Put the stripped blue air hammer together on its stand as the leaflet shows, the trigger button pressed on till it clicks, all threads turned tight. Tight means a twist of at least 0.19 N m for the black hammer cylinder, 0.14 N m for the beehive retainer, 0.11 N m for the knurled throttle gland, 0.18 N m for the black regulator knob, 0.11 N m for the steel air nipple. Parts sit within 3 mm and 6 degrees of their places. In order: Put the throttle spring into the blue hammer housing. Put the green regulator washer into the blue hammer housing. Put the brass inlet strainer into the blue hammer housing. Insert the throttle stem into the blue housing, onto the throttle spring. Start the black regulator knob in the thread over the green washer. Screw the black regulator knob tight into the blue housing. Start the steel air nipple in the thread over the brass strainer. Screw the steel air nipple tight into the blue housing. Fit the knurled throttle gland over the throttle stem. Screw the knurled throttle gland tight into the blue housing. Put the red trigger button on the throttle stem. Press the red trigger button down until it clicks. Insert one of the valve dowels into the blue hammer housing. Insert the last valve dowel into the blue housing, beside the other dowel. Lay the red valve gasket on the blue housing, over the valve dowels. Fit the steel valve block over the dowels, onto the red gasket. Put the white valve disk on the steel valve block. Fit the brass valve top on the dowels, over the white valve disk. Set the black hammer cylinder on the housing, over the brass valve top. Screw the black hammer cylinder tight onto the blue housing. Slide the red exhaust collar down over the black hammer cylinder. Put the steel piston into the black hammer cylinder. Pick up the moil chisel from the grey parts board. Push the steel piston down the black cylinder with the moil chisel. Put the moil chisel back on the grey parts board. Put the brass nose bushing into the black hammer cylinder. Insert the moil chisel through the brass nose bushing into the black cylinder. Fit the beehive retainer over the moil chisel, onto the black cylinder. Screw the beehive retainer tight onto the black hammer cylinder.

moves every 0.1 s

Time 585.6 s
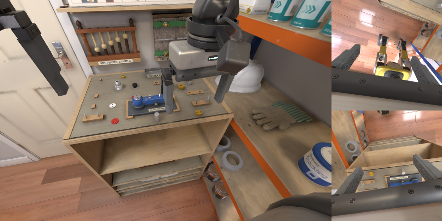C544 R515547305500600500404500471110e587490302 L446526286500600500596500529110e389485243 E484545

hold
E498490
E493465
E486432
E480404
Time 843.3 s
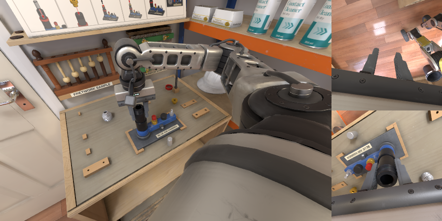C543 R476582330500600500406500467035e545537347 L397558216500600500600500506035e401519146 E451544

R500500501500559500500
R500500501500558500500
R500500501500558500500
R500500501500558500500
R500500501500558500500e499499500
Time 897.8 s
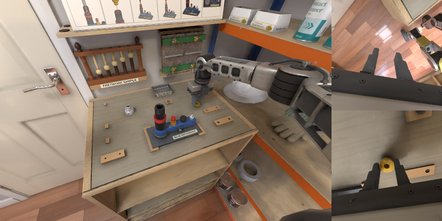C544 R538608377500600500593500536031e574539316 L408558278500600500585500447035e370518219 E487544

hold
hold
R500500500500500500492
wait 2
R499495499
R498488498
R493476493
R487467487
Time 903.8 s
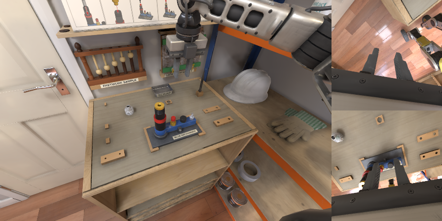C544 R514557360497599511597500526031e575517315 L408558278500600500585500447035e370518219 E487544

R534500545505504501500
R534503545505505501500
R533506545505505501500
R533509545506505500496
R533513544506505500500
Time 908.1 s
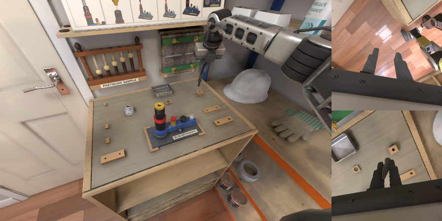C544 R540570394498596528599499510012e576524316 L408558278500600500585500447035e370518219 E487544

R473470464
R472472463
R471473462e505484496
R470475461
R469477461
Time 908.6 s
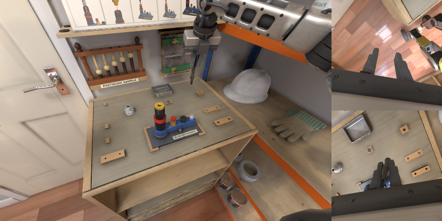C544 R525555374498596528599499510012e581517313 L408558278500600500585500447035e370518219 E487544

R468479460
R468481459
R468484459
R468487458
R468490458
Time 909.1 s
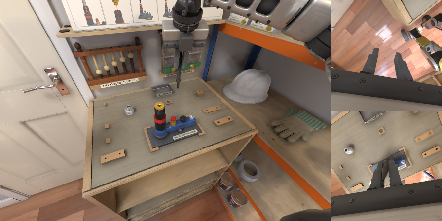C544 R508546351498596528599500510012e575511314 L408558278500600500585500447035e370518219 E487544

R468493458
R471497462
R475501468
R483505479
R491505489
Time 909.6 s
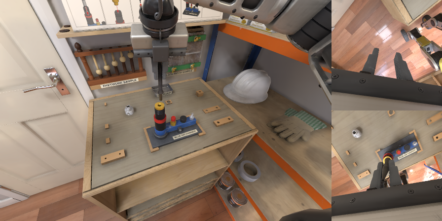C544 R494545333498596528599500510012e566508316 L408558278500600500585500447035e370518219 E487544

R497504495
hold
hold
hold
R500501501
R501503500
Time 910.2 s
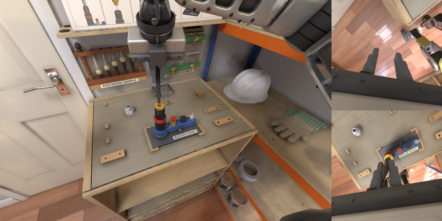C544 R493546332497596527599500510012e565508316 L408558278500600500585500447035e370518219 E487544

R501504500
R501505500
R500505500
R500505500
R500505499
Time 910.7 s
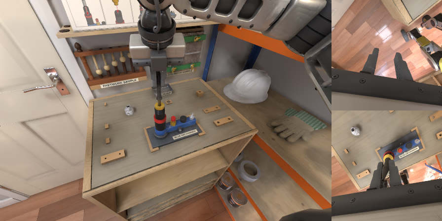C544 R493549332497596527599500510012e566510316 L408558278500600500585500447035e370518219 E487544

R500506500
R500506500
R500505500
R500505500
R500505500
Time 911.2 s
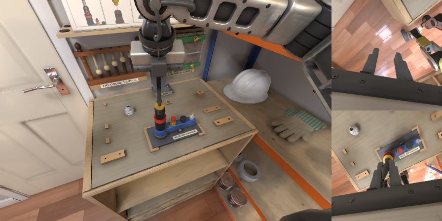C544 R493552332497596527599500510012e566511317 L408558278500600500585500447035e370518219 E487544

R500505500
R500505500
R500506500
R500506500
R500504500
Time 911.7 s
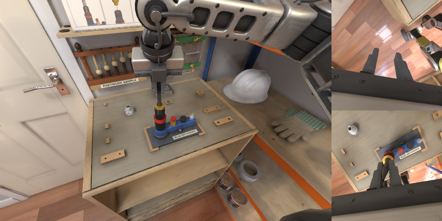C544 R493555332497596527599500510012e566513317 L408558278500600500585500447035e370518219 E487544

hold
hold
R500500500
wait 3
R500500500500500500510
R500500500500500500507
hold
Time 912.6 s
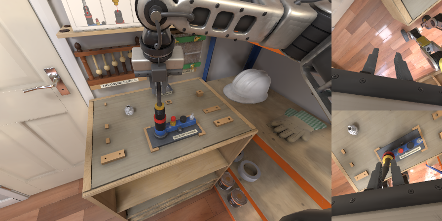C544 R493555332497596527599500510018e566513317 L408558278500600500585500447035e370518219 E487544

hold
R500498500
R500494500
R500486500
R500474500
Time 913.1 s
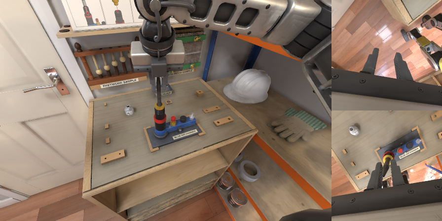C544 R493551332497596527599500510019e566511317 L408558278500600500585500447035e370518219 E487544

R500465501500498501505
R499463504501495501500
R498469512504490501507e502483494
R496482524508480502500e509493496
R496497534510471504506e518509499
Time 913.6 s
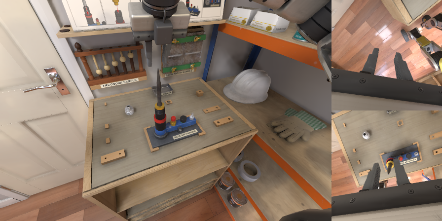C543 R492536337490594532596501527031e567504315 L408558278500600500585500447035e370518219 E487544

R497514541511465506500
R498527543512463507505
R497537539511465508500
R494543534509468508505
R490548528507471509500
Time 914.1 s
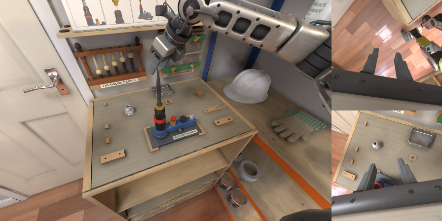C544 R489554360454583531556501583047e579522315 L408558278500600500585500447035e370518219 E487544

R485550521506473509503
R480551515505476508500
R476552510503478508503
R472551506502480507500
R470548503502482507500
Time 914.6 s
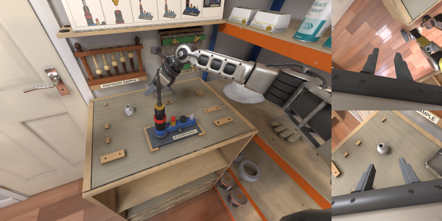C544 R477581366433573511517501599053e573542316 L408558278500600500585500447035e370518219 E487544

R470543501502485506500
R475535500501489504500
R482523499501494502500
R490512499
R496504500
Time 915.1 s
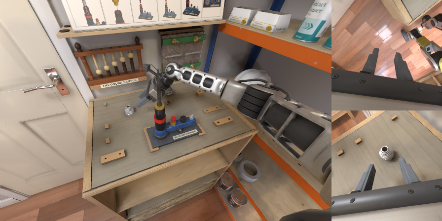C544 R467595366428569502503500600053e559552315 L408558278500600500585500447035e370518219 E487544

R499502500500499500500
hold
hold
hold
R496503500500501500500
R492508500
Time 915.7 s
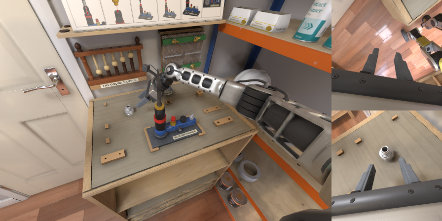C544 R467595366428569502502500600053e558553315 L408558278500600500585500447035e370518219 E487544

R486515499
R481519500
R479520500
R479520500
R481518501
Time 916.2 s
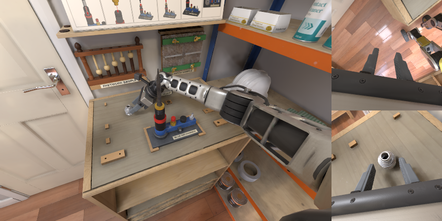C544 R458604366428569502503500600053e546556314 L408558278500600500585500447035e370518219 E487544

R484515501
R490510501
R495505500
R498502500
R499501500500500499500
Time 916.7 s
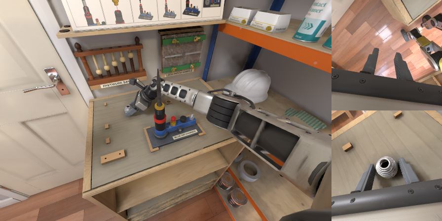C544 R451610366428569502503500600053e538557312 L408558278500600500585500447035e370518219 E487544

hold
hold
hold
R500500500500500500478
hold
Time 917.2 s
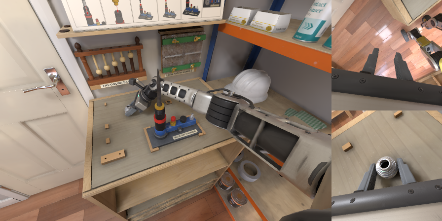C544 R451610366428570502503500600042e538557312 L408558278500600500585500447035e370518219 E487544

hold
hold
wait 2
R500494500
R501487500
R503476498500499500500
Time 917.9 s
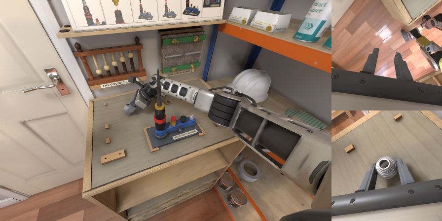C544 R452606366428570502503500600042e539556313 L408558278500600500585500447035e370518219 E487544

R505465495500496500500
R509455492500493500500
R512449488500490501500
R514445486500488501500
R516444484499487500500
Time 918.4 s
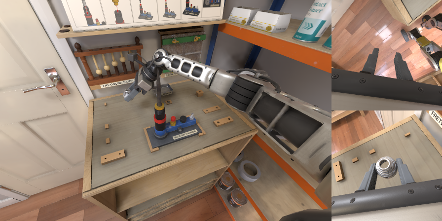C544 R457583361428569492489499599042e550547317 L408558278500600500585500447035e370518219 E487544

R517444483499486500500
R518445482500485500500
R520446481500484500500
R522447480500483500500
R525448478499481500500
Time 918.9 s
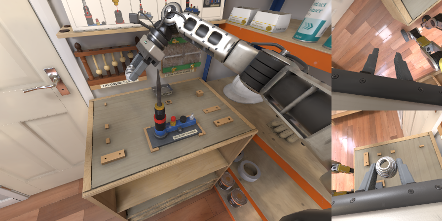C544 R467554351434570473462499592042e556533320 L408558278500600500585500447035e370518219 E487544

R527451475499479500500
R531455471500476500500
R535462469500474500500
R537474469499473500500
R534486472499475500500e508491499
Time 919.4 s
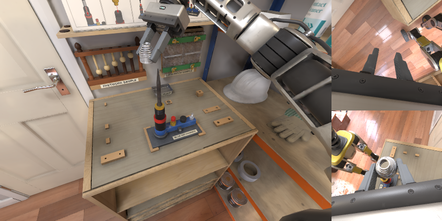C544 R487532335454570445423500564042e558524320 L408558278500600500585500447035e370518219 E487544

R524497481499482500500e510493498
R514503489500489500500e507496499
R506503495
hold
R500500500499500500500
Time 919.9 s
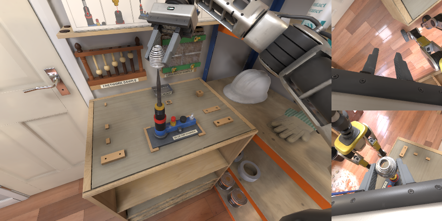C544 R492532330463570439415500552042e562522319 L408558278500600500585500447035e370518219 E487544

hold
hold
R499502500
R499505499501500500500e504497499
R499510499e506497499
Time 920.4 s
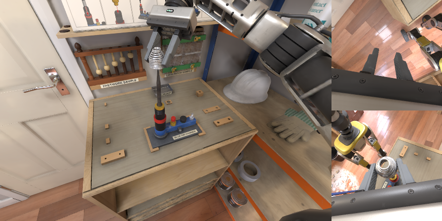C544 R492533330463570439415500552042e562522319 L408558278500600500585500447035e370518219 E487544

R500515499501500500500e507503499
R500521499
R500525500
R500528501
R500531500
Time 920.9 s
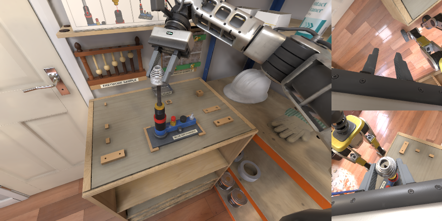C544 R492546330463570440415500552042e565526319 L408558278500600500585500447035e370518219 E487544

R500532500
R500532500
R500531500
R500529500
R500522501
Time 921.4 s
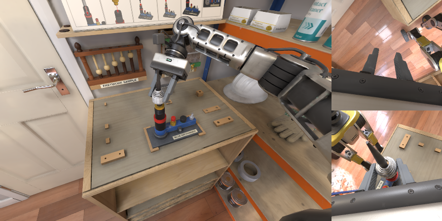C544 R492562330463570439415500552042e567535318 L408558278500600500585500447035e370518219 E487544

R500514500
R500506500
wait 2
R500500500
R500502500500500499500
R500504500
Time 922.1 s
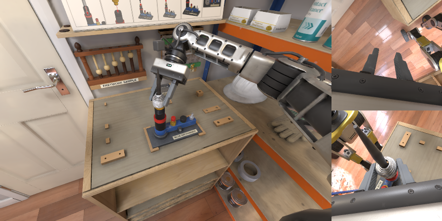C544 R492566330463571440415500552042e567537318 L408558278500600500585500447035e370518219 E487544

R500505499
R500505500
R500505500
R500505500
R500506500
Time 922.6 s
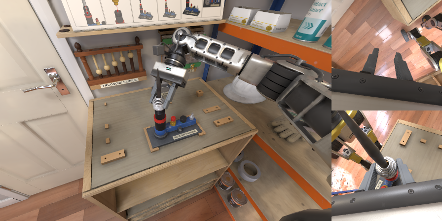C544 R492568330464571440415500552042e567538317 L408558278500600500585500447035e370518219 E487544

R500505501
R500504501
R500500501
hold
hold
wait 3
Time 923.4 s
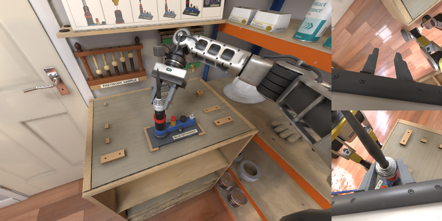C544 R492569330464571439414500552042e568539318 L408558278500600500585500447035e370518219 E487544

R498500501500518499500
R498501502500535499500
R498501503500542500500
R498501503500542500500
R499501503500541500500
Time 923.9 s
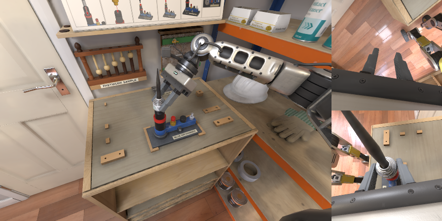C543 R491569330439571464449500586042e587540310 L408558278500600500585500447035e370518219 E487544

R499501504500541500500
R500501504499538499500
R500501503499535499500
R500502503499534500500
R500502502499535500500
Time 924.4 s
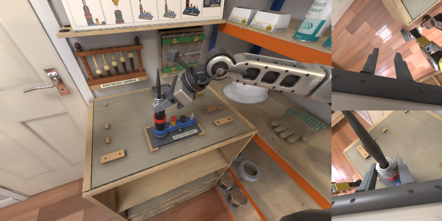C543 R491569332431571513519500598042e598536303 L408558278500600500585500447035e370518219 E487544

R501502502499536499500
R501502502499538499500
R501502502499540500500
R502501502499541500500
R502501502499542500500
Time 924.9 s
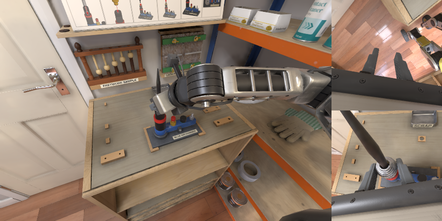C544 R492569333460571558583500556042e585539311 L408558278500600500585500447035e370518219 E487544

R502501501499542500500e442500522
R502502500499542500500e440484518
R502501500499541500500e444472513
R502501499500541500500e447467508
R502501499500542501500e449464501
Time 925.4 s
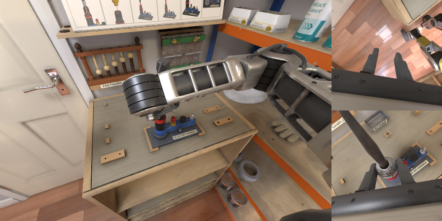C543 R493570333513571570598500482042e554529320 L408558278500600500585500447035e370518219 E487544

R501501499500537501500e459465497
R500500499500521501500
hold
hold
hold
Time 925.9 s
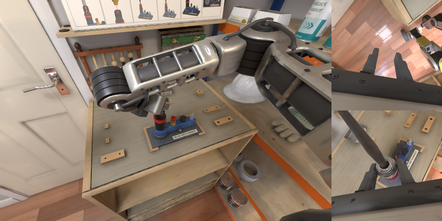C544 R494569333535571561587500450042e543520319 L408558278500600500585500447035e370518219 E487544

R499500500500500501512
hold
hold
hold
R500500500500495500500e502491499
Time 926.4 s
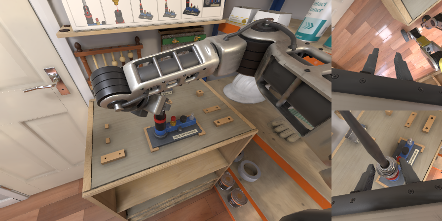C544 R494569333535571561587501450054e544520319 L408558278500600500585500447035e370518219 E487544

R498500501500479500500e515471497
R498500501500464500500e531465495
R499500500500458500500
R498501500500457500500
R497500500500457500500
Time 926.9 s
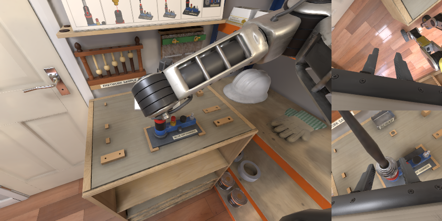C544 R493570333493571570600501510054e562510317 L408558278500600500585500447035e370518219 E487544

R497500499500458500500
R497500498500458500500
R497500498499458500500
R498500498499462499500e539500479
R498500498500466500500
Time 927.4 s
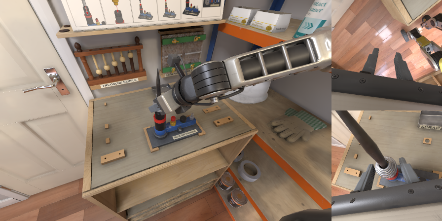C544 R492570332447572545565501576054e591512307 L408558278500600500585500447035e370518219 E487544

R497500498500470501500e514491488
R498499499500475501500
R499499499501478500500
R499500499501478500500e502500499
R499500499500477500500
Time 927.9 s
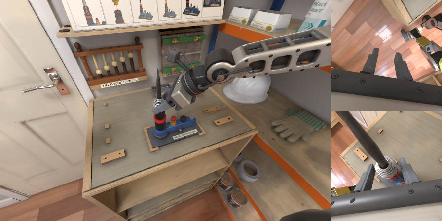C544 R491570332431571516523501597054e595509303 L408558278500600500585500447035e370518219 E487544

R499500498500475500500
R500500497500473500500
R500500497500469500500
R500500496500463500500
R500500496500459500500
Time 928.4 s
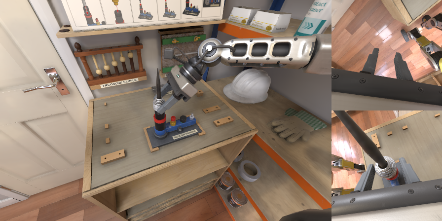C544 R491570331432571483476501597054e590521309 L408558278500600501585500447035e370518219 E487544

R500500497500457501500e458509522
R501500497500456501500
R502500497501457500500
R503501498501457500500
R504501499501457500500
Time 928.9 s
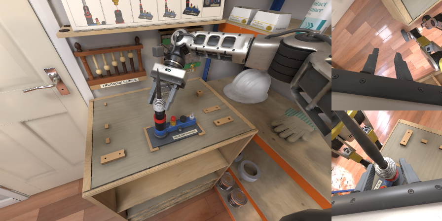C544 R492570329470571436410500543054e564525319 L408558278500600500585500447035e370518219 E487544

R503500500500464499500
R502500500500481499500
R502500500501494499476
hold
R500500500500500500500
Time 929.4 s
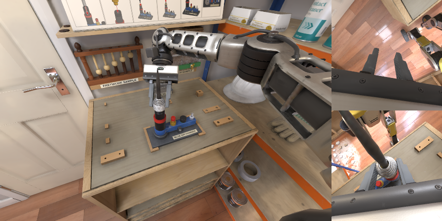C544 R493569329493571430401501510042e550526320 L408558278500600500585500447035e370518219 E487544

hold
R498501500500507500500
R497501501501522500500e531496499
R497501501501534500500
R497501501500539500500
